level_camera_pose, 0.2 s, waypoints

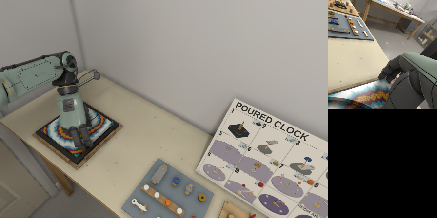R -212 620 426, 16 99 1, 17 -2 -99, 71, tips 19 11 149, 31 99 150, 9 101 150, -14 52 68. Base. Camera 666, 8 73 68, 99 -12 0
R447655357516599501517498401071t500500500i500500500m500500500r500500500 B500500500

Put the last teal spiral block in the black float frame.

R447655357516599501516498401055t501508500i499496500m501497500
